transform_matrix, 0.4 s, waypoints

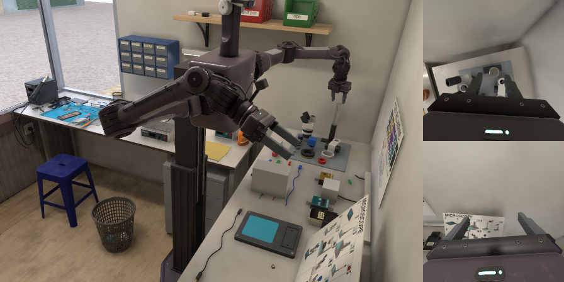R 400 -439 527, 90 -6 -42, 2 -98 20, 110. L 438 733 277, 10 32 -94, 96 -29 0, 50. Base. Camera 511 -1162 904, -36 81 -46, 91 42 3
right matrix: 0.428 0.022 0.903 0.400 0.186 -0.980 -0.064 -0.439 0.884 0.196 -0.424 0.527; gripper: 0.110
left matrix: 0.272 0.957 0.098 0.438 0.901 -0.289 0.324 0.733 0.338 0.000 -0.941 0.277; gripper: 0.050
base: 0.000 0.000 0.000

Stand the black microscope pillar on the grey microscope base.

right matrix: 0.427 0.022 0.904 0.400 0.185 -0.981 -0.064 -0.439 0.885 0.195 -0.423 0.528
left matrix: 0.262 0.960 0.099 0.445 0.901 -0.280 0.330 0.750 0.345 0.003 -0.939 0.215
